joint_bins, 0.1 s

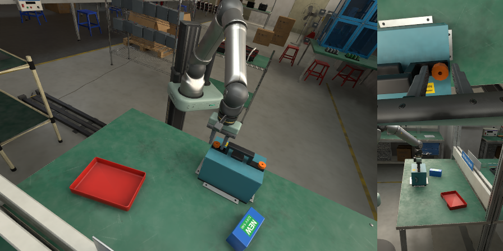R joints 3 28 -13 99 8 54 29, 550 -113 172, 0 0 -100, -74 -67 0, 38. Torso joints 511. Base. Camera 949 -491 662, -67 39 -63, 37 91 17

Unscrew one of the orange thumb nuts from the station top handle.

128 128 128 128 128 128 128 0 128 128 128 128
